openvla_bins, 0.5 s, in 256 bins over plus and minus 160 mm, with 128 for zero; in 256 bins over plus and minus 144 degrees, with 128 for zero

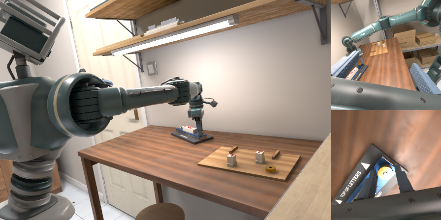R 168 105 1140, 15 97 17, -23 20 -95, 37. L -312 -96 1158, 74 20 -64, -60 62 -50, 110. Base. Camera 1266, -15 -97 -17

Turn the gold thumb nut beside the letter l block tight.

129 128 128 120 76 119 86 128 128 128 128 128 128 255 128 128 128
